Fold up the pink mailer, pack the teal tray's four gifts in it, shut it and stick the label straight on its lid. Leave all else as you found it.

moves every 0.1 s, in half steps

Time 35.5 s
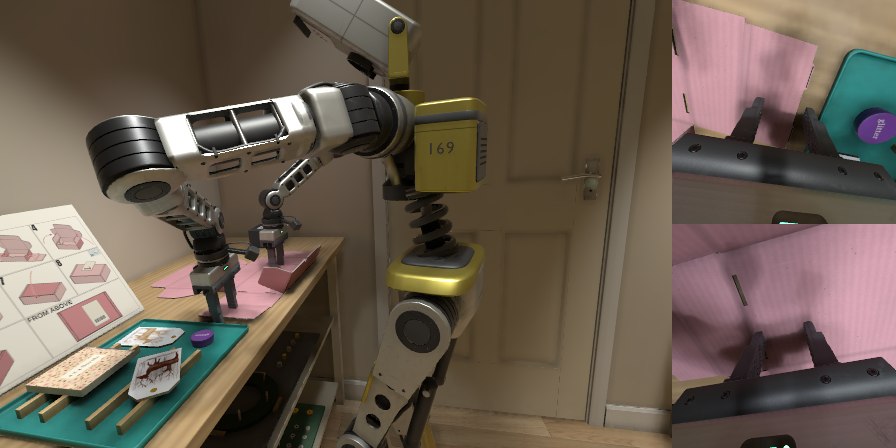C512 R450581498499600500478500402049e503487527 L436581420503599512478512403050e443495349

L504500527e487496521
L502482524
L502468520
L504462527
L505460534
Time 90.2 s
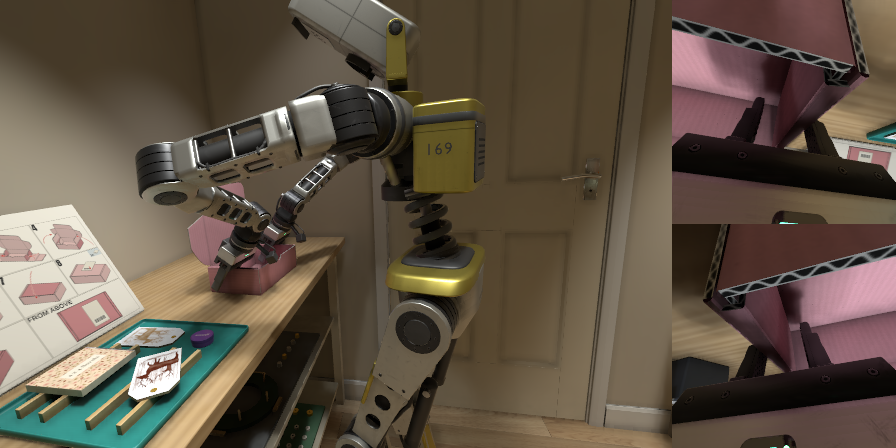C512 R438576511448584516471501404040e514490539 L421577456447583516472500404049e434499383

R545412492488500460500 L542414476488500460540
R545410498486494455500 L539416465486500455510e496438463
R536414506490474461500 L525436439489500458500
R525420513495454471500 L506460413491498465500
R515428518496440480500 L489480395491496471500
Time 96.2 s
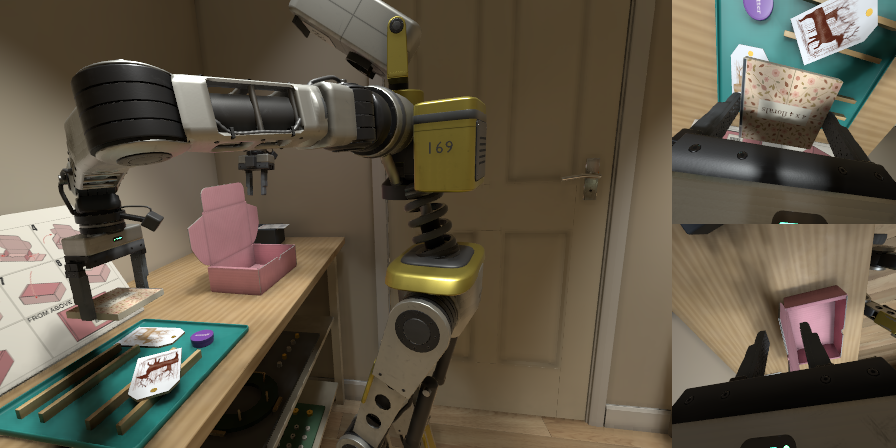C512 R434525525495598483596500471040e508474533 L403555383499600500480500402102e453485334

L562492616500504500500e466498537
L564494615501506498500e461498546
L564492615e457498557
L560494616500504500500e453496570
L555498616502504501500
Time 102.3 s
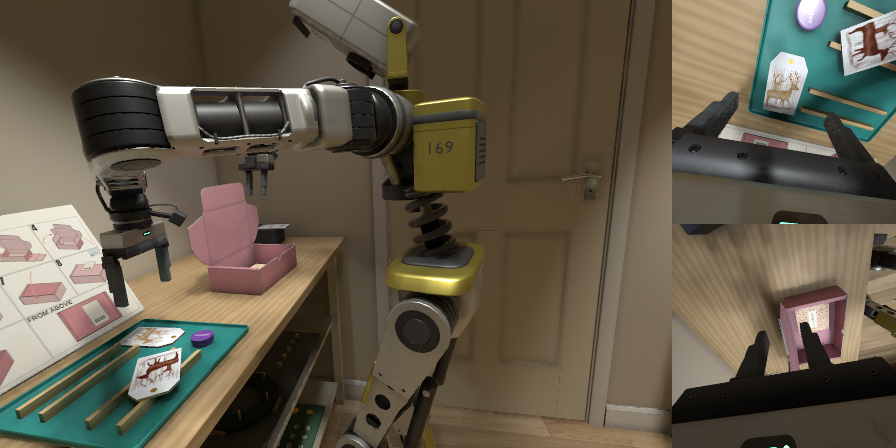C512 R433526525495598483596500471040e508474533 L405557400500600500485500401110e446486343

L496518501500500500471e496500505
L487550502e487506519
L480570502
L482574502
L487562502
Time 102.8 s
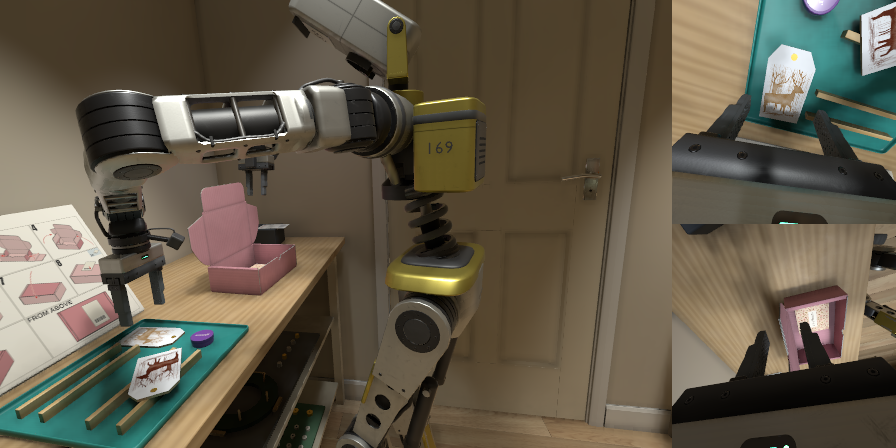C512 R433526525495598483596500471040e508474533 L402570401500600500485500401081e443489347

L494548500
L498538499
L499532502
L499524502
hold
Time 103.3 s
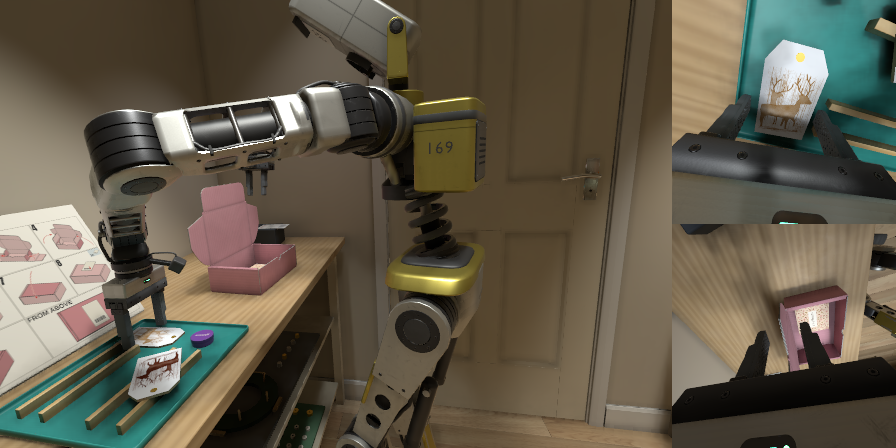C512 R433526525495598483596500471040e508474533 L401581401500600500485500401081e442493351

hold
hold
hold
L500500500500500500497
hold
L500500500500500500497
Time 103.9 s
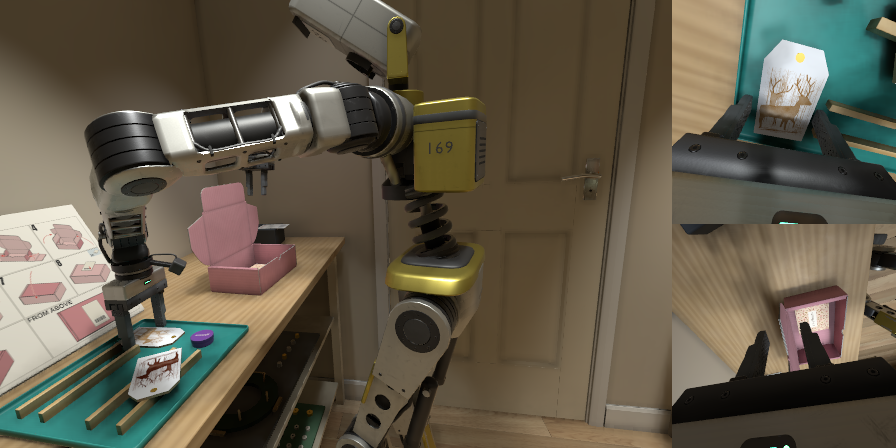C512 R433526525495598483596500471040e508474533 L401581401500600500485500401078e442493351

hold
L500500500500500500497
hold
L500500500500500500497
hold
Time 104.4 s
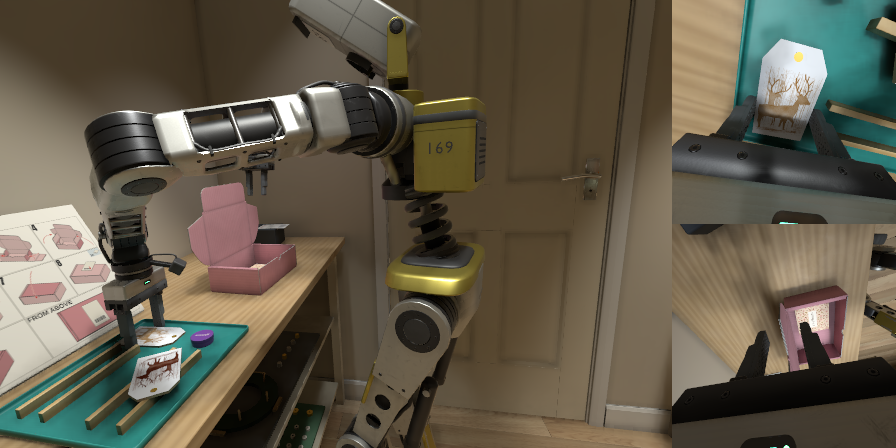C512 R433526525495598483596500471040e508474533 L401581401500600500485500401069e442493351

L500500500500500500497
hold
L500494500
L500460500
L500424500
L502408501
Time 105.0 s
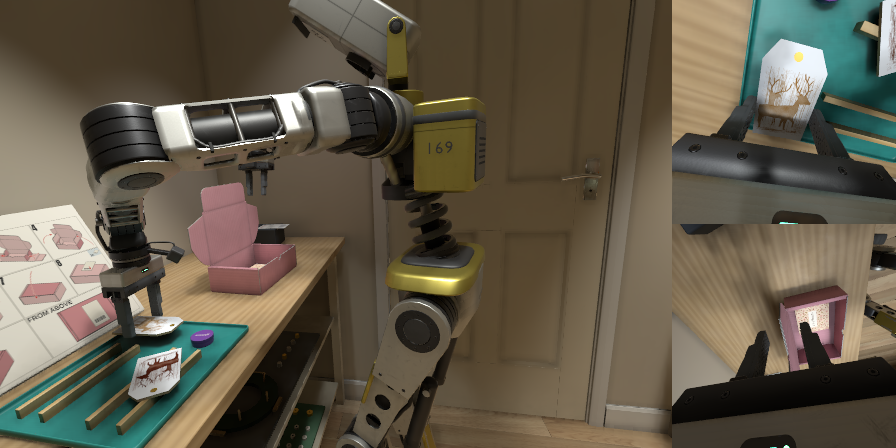C512 R433526525495598483596500471040e508474533 L401572401500600500485500401067e443491348

L506412506e505466487
L522428522501504498500
L543446542
L562466566498506499500
L577482583498508499500
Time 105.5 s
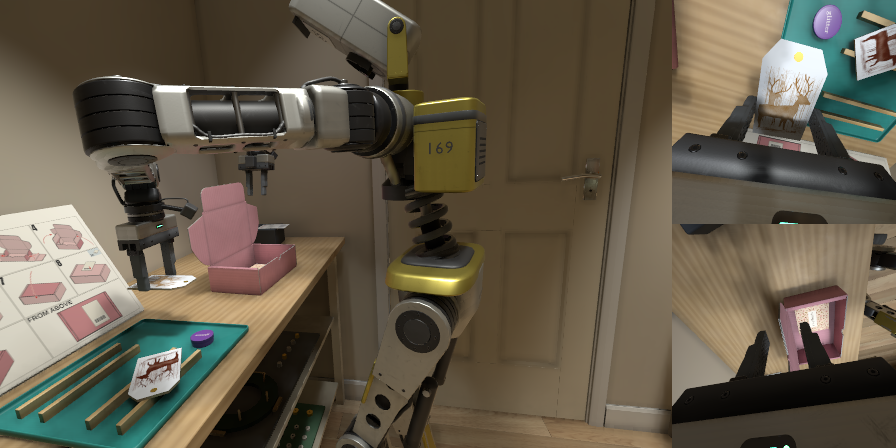C512 R434526525495598483596500471040e508474533 L410555410500600500482500402067e443485348

L578490592500508500500
L573494597500506500500e469494561
L561498601500506500500
L548500605501506498500
L536504610
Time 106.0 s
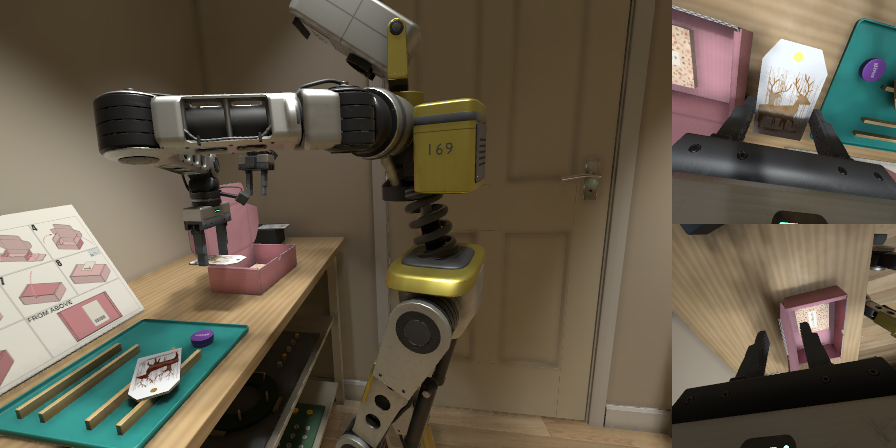C512 R433526525495598483596500471040e508474533 L428553438500600499476499403067e434485367

L528508611500502500500
L522508613502502501500e492504611
L519508617502502501500e502506613
L517508616e511508616
Re503494499 L517510616500504500500
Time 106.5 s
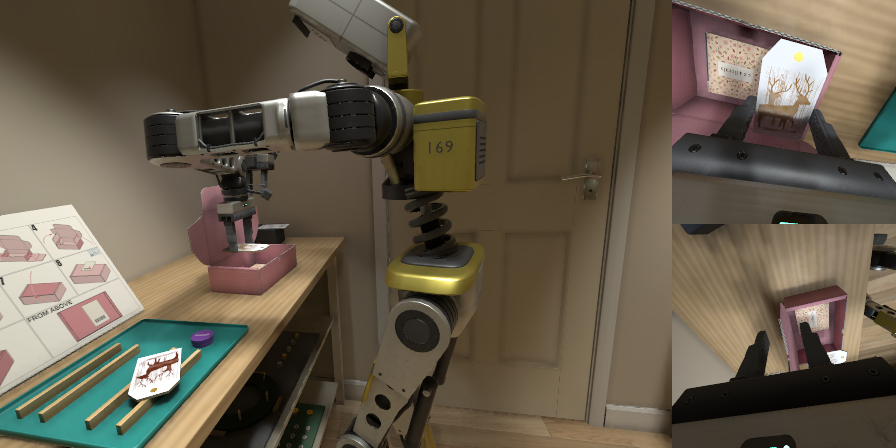C512 R433526525495599484596500471040e508474533 L434555466500600499474499403067e433487399

L517508616
L518508608502502501500
L511506565
L502502520
hold
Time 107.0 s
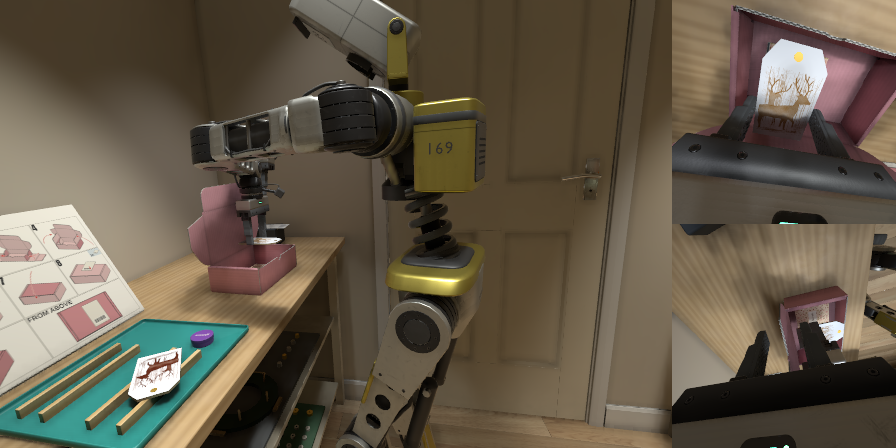C512 R434526526495598483596500471040e508473533 L438557491500600499473499404067e440490420

hold
hold
hold
L500528500
L499556502
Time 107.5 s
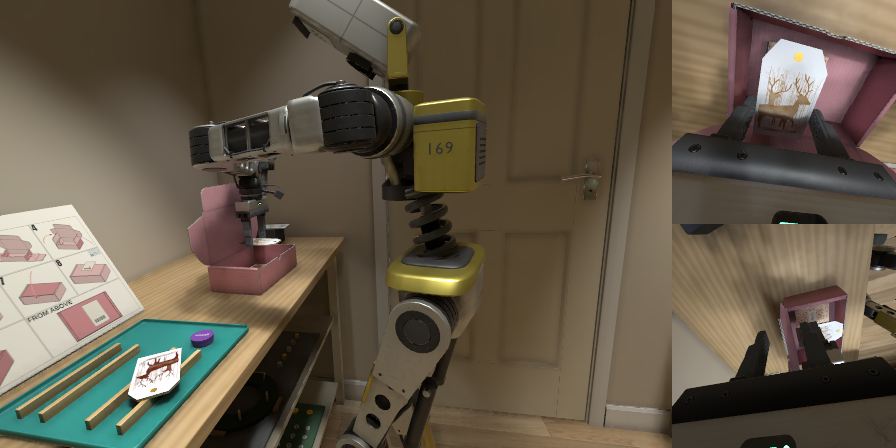C512 R434526525495598483596500471040e508473533 L438559491500600500473500404067e440491420

L499566502500502500500
L498560499
L500552500
L500542500
L500532500
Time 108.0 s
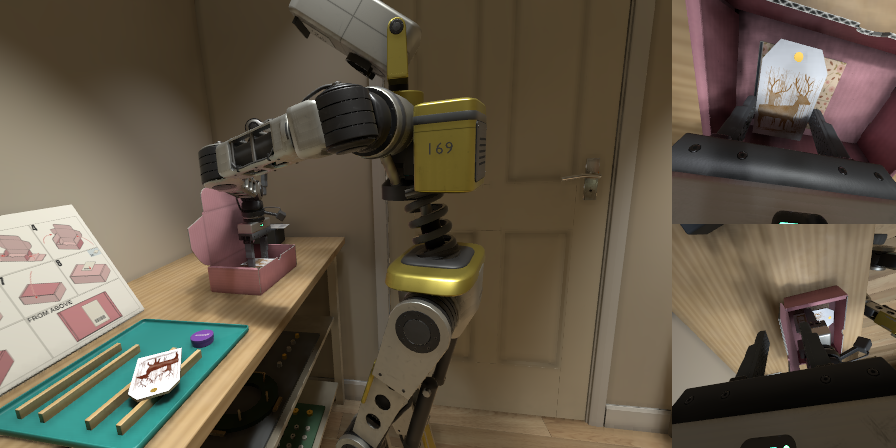C512 R433526525495598483596500471040e508473533 L438575491500600500472500404067e443500422

L498522499
L500512500
hold
hold
L500500500500500500512
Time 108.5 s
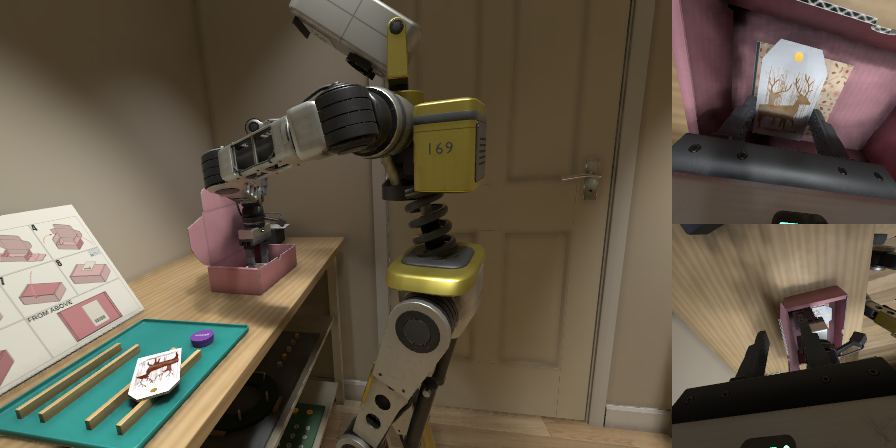C512 R433526525495598483596500471040e508473533 L438578491500600500472500404067e444502422

hold
hold
hold
L500492500e497486497
L500456500
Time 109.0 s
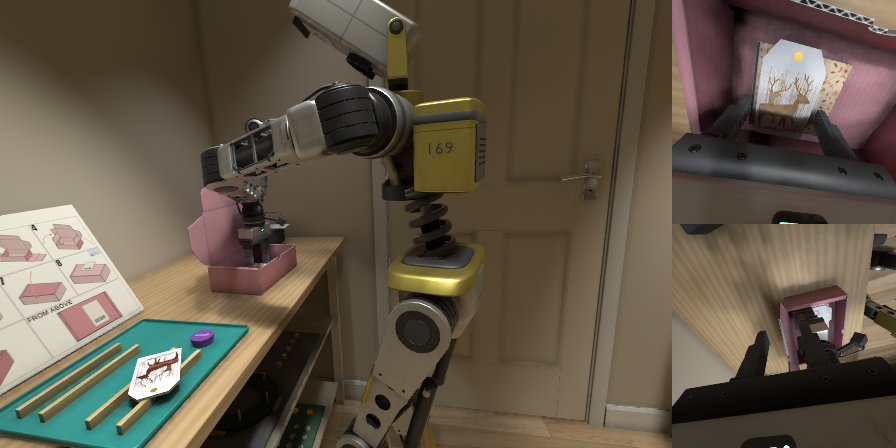C512 R433526525495598483596500471040e508473533 L438576491500600500472500404079e444501422

L499420497
L496412486500502500500
L494424468500504500500
L490448437501508498500
L483470408501512498500e464470407
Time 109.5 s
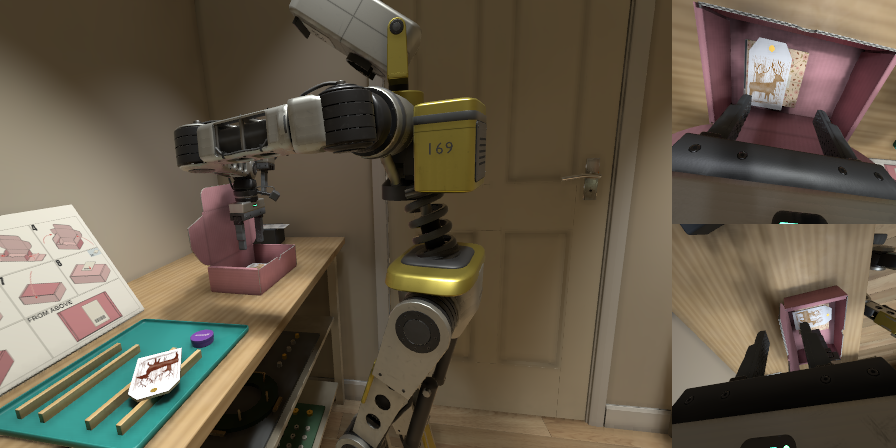C512 R434526525495598483596500471040e508473533 L436558483500600500468500405079e437490412

L479484389498514499500
L479490381498516499500
L478492378500516500500
L479494376500516500500
L479494376498518499500e510486383
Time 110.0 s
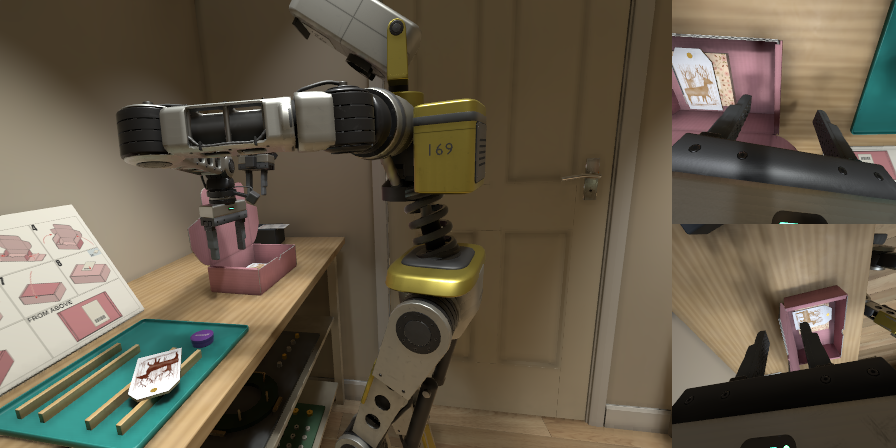C512 R433526525495598483596500471040e508473533 L430554447499600501453500412079e432486379

L481494377498520499500
L485498378498520499500
L487502377498522499500
L490502376498526499500
L494504375498530499500
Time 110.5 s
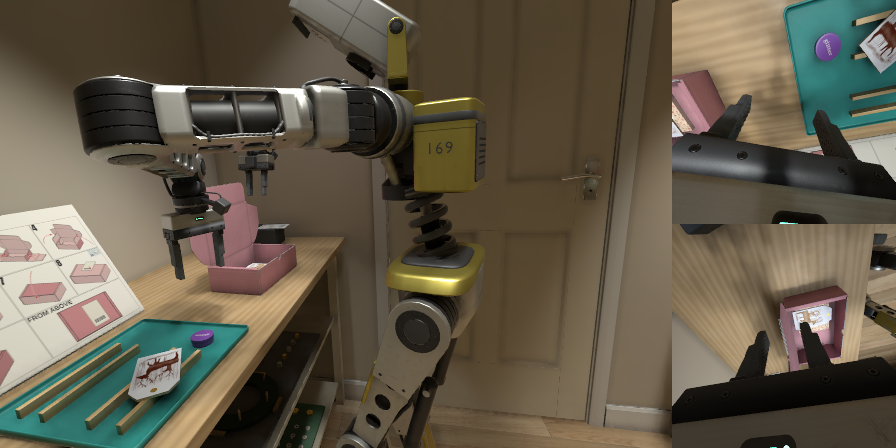C512 R433526525495598483596500471040e508473533 L426554413500600500435500424079e443484347

L498506377500532500500
L500508377500532500500
L502510376498534499500
L502510376498536499500
L502510376498536499500
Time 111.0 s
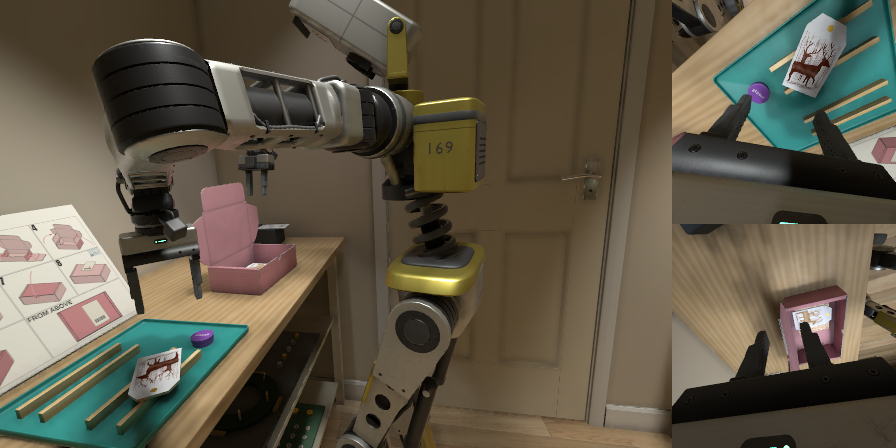C512 R433526525495598483596500471040e508473533 L427556379500600500414500449079e466485323

L501510386500532500500e583500456
L501506430500520500500e553504476
L500500477
hold
L499500502
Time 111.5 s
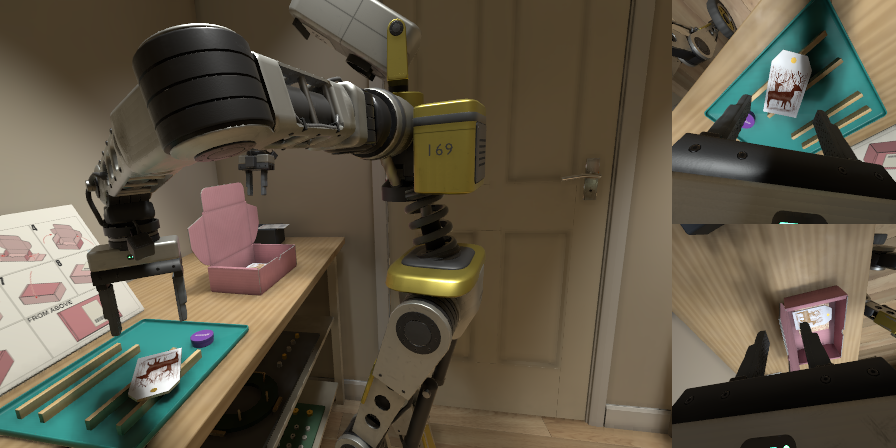C512 R433526525495598483596500471040e508473533 L427557366500600500408500460079e478485317

hold
hold
L498532499500500500503
L497560497
L498564495
L498554495
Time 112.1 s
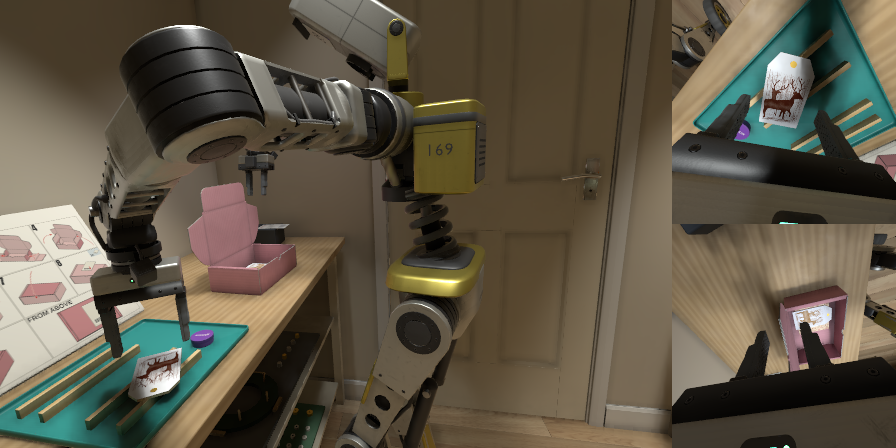C512 R433526525495598483596500471040e508473533 L427567365500600500408500460082e475485319

L499542497
L500534500
L499530502
L500526500
L500516500
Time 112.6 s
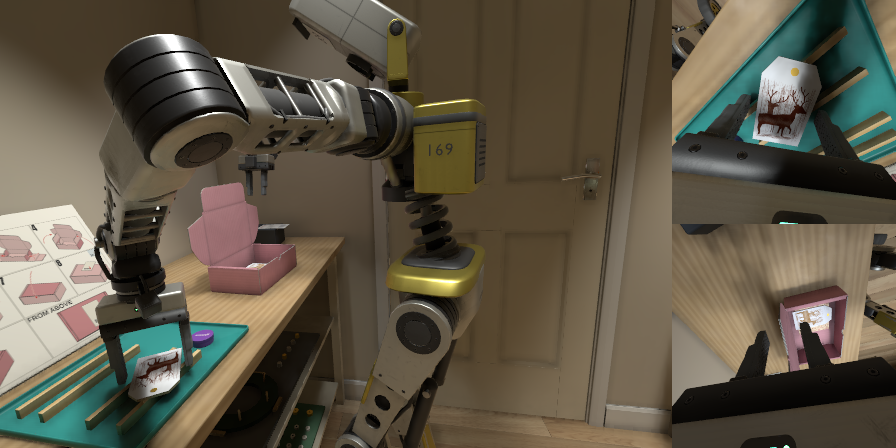C512 R433526525495598483596500471040e508473533 L427577365500600500408500460082e470486321

hold
hold
L500500500500500500497
hold
L500500500500500500497
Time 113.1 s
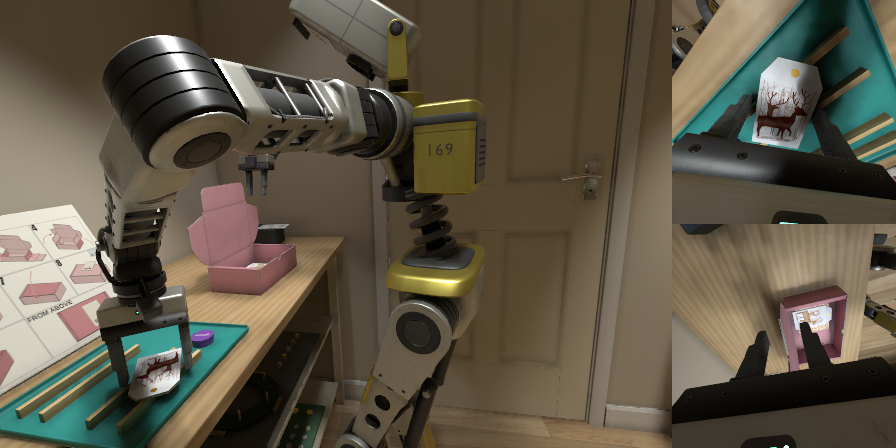C512 R433526525495598483596500471040e508473533 L427578365500600500408500460079e470486321

hold
L500500500500500500497
hold
L500500500500500500497
hold
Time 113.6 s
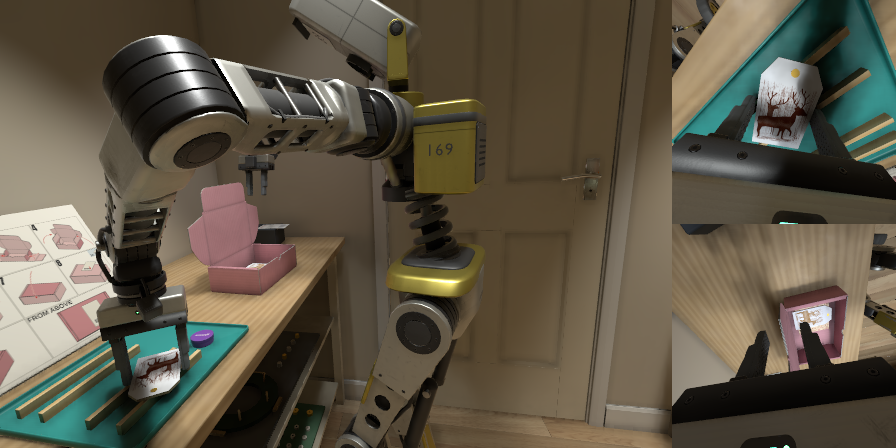C512 R433526525495598483596500471040e508473533 L427578365500600500408500460070e470486321

L500500500500500500497
hold
L500500500500500500497
hold
L500478500
L500438500
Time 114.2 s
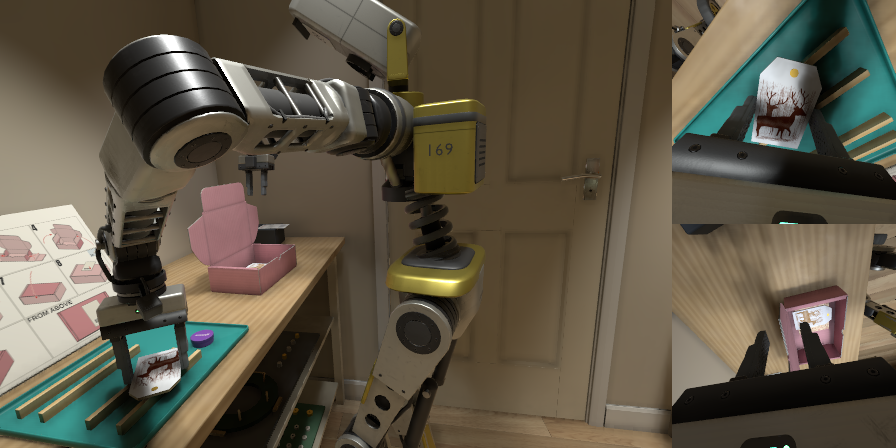C512 R433526525495598483596500471040e508473533 L427577365500600500408500460067e471485320

L500414506
L501414515500496500500
L501432540500488500500
L501456577500480500500
L502476606499472497500
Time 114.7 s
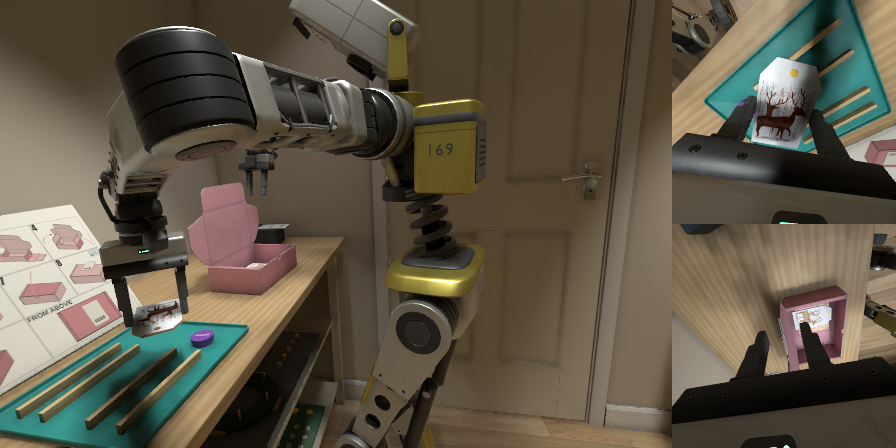C512 R434526525495598483596500471040e508473533 L427556375499600500412499452067e472485320

L500488623501466498500e408502557
Re500496500 L502492630500464500500e405494575
L502492630500464500500e406492588
L502492630500464500500e416494598
L507496629502466501500e426496604
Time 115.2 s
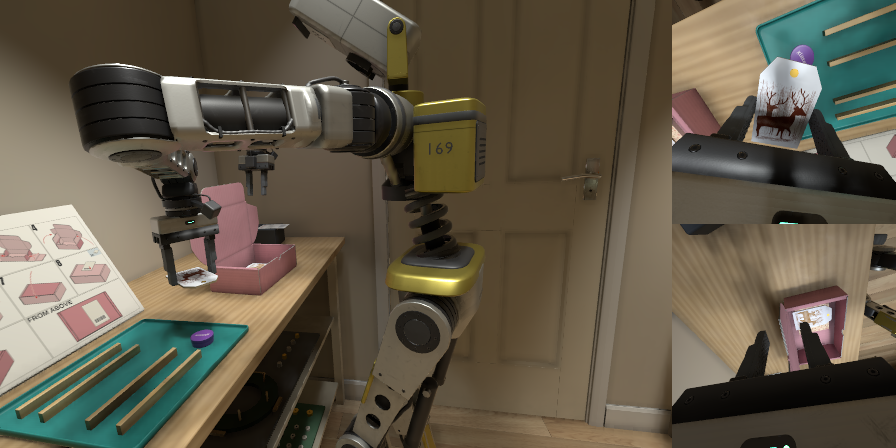C512 R433526525495599484596500471040e508473533 L427553406500600499430499429067e446484342

L509498628502470501500
L514500625502472501500
L517502624500476500500
L522504622500480500500e471502617
L524506620502482501500
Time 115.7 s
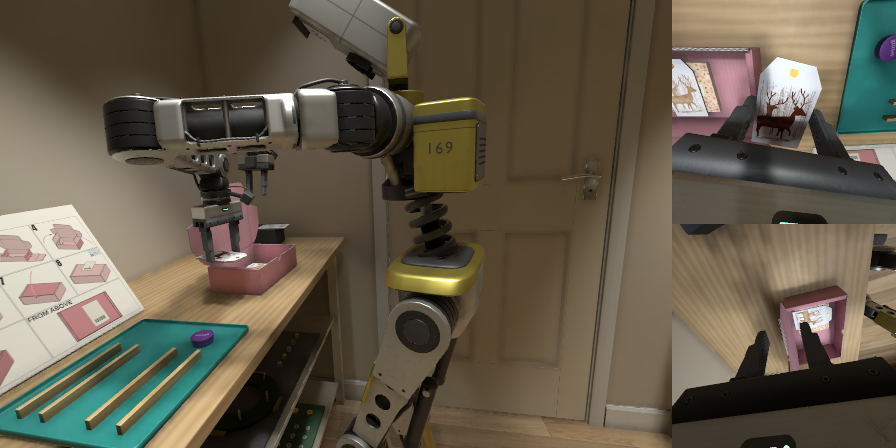C512 R433526525495599484596500471040e508473533 L430553441500600499451499413067e433484374

L527508619502484501500
L529510618502486501500
L528510617502486501500e514512613
L527510619502486501500e526512617
L527510619502486501500e536512616
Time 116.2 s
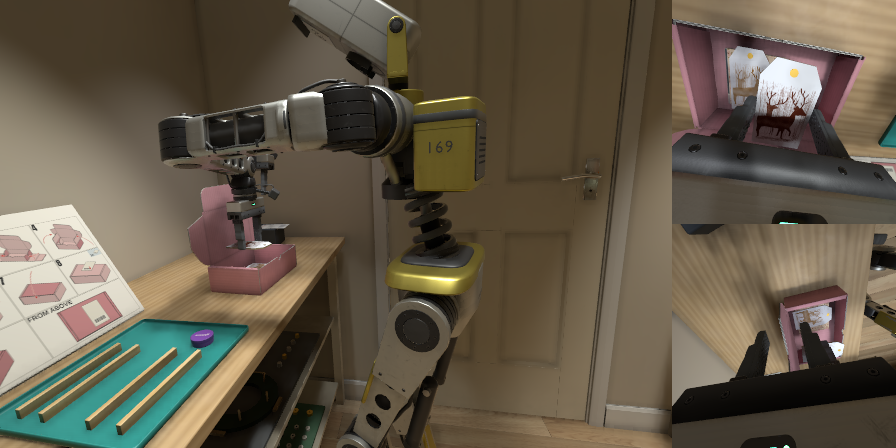C512 R433525525495598483596500471040e508472533 L438556474500600500465500406067e435488407

L522510590500488500500
L509504541
L500500506502500501500
hold
L498500499
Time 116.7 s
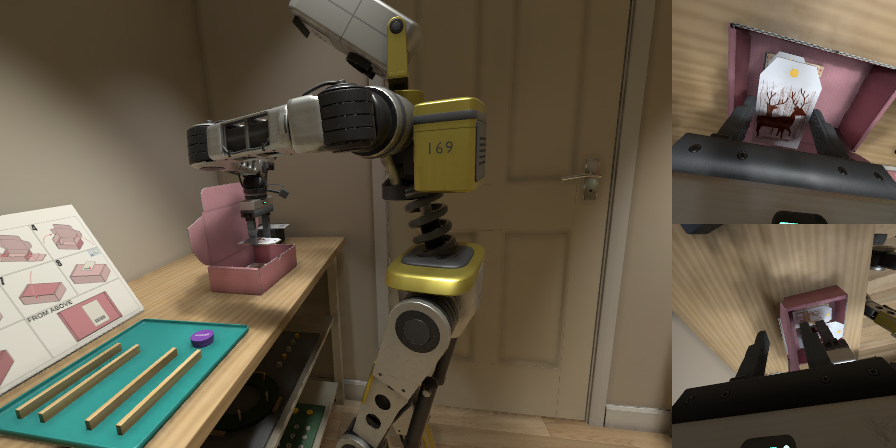C512 R433526525495599483596500471040e508472533 L442557490500600500472500404067e440489419

L498518499
L498552499
L500574500
L500574500
L500558500
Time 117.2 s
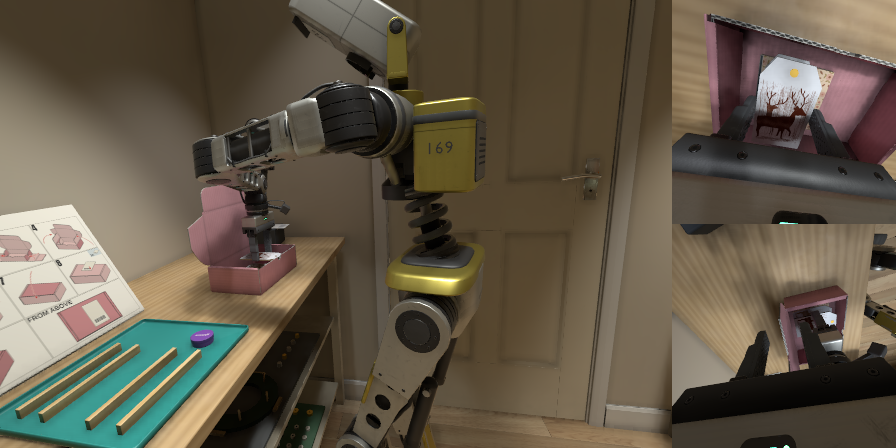C512 R433526525495598483596500471040e508472533 L441571490500600500471500404067e441497420

L500542500
L500524500e504506506
L500510500
hold
L500500500500498500500
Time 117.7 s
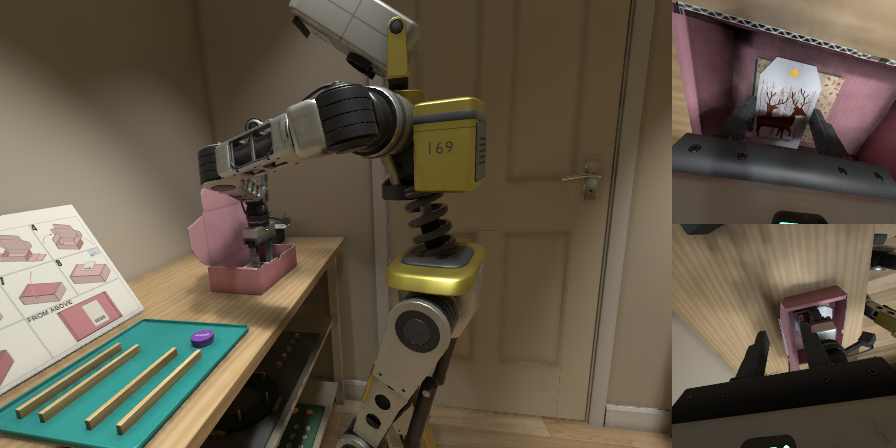C512 R433526525495598483596500471040e508472533 L441577490500600500471500404067e443500421

hold
hold
L500500500500500500513
hold
hold
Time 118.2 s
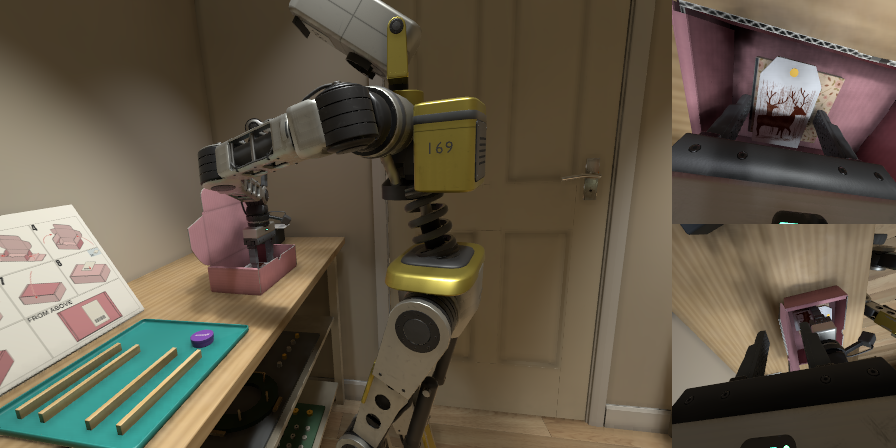C512 R433526525495598483596500471040e508472533 L441577490500600500472500404080e443500421

hold
L500476500
L500436500
L499414491
L496418475
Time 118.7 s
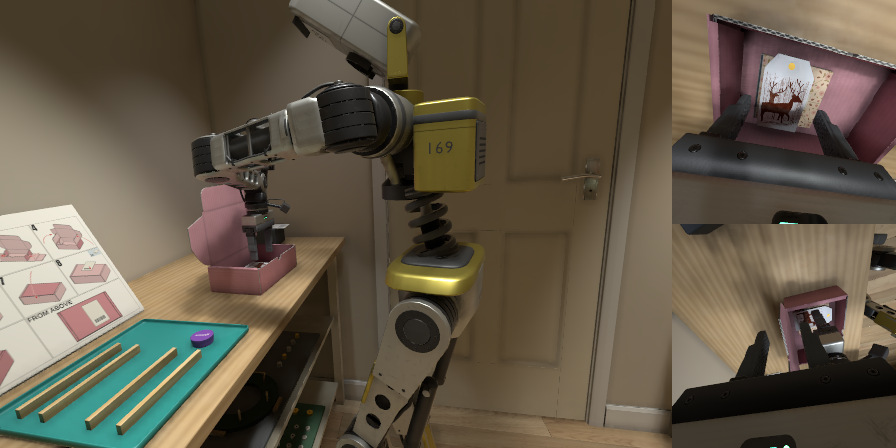C512 R434526525495598483596500471040e508472533 L441566489500600500472500404080e440494419

L488440449e472462446
L480464417e467470417
L475480394e469480394
L472488385e476486384
L471494380e486488385
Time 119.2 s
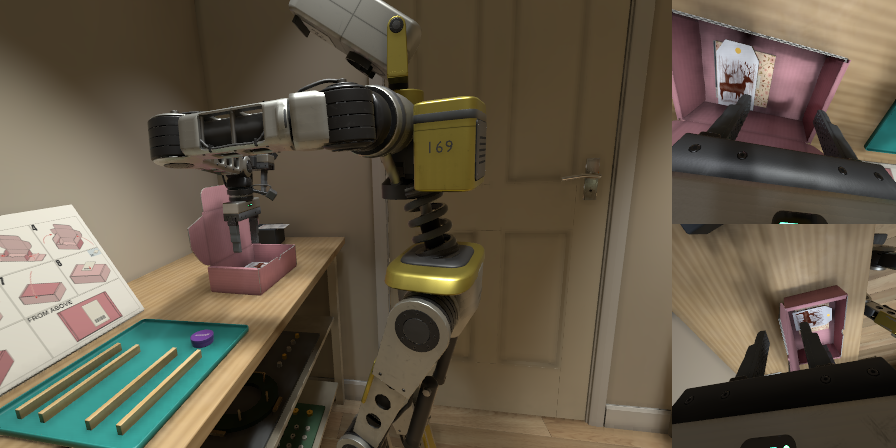C512 R433526525495598483596500471040e508472533 L436555466499600500472500404080e432487395

L471494380e497490379
L472492378e507488380
L474494379
L480496379
L486500379498502499500
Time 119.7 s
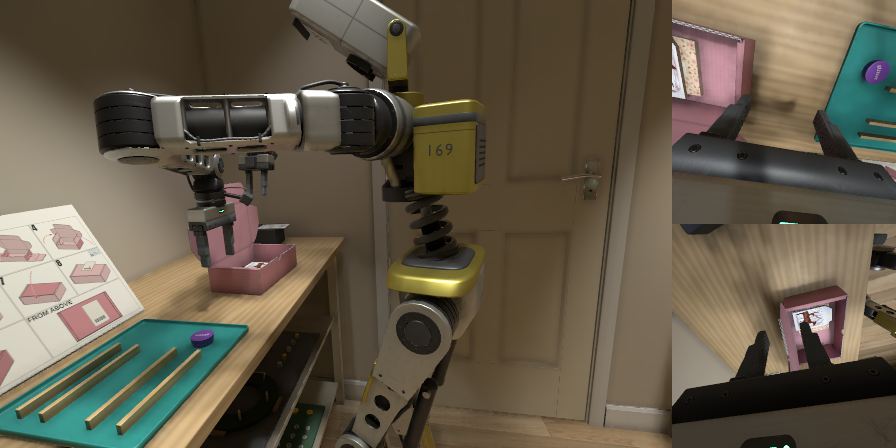C512 R433526525495598483596500471040e508473532 L429553432500600500472500404080e436484361

L499506379
L509512381
L519514382e571496397
L524516381
L520514410
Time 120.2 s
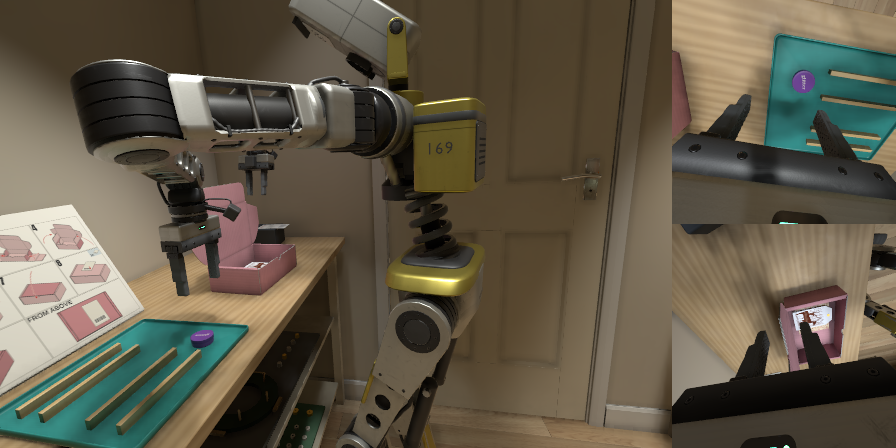C512 R433526525495598483596500471040e508472533 L432556399500600500471500404080e455485332

L510508457
hold
hold
L500500500500500500500
hold
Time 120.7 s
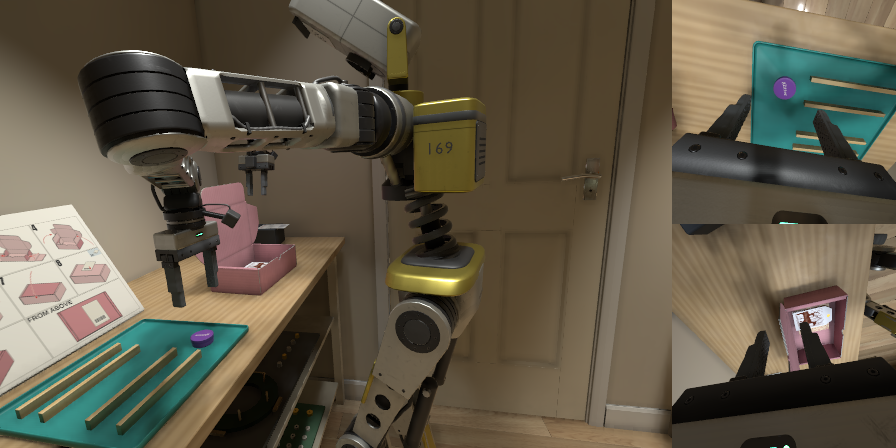C512 R433526525495598483596500471040e508473533 L433557393500600500471500404080e459485328

hold
L498532499500500500477
L496566499
L496574499
L498566499
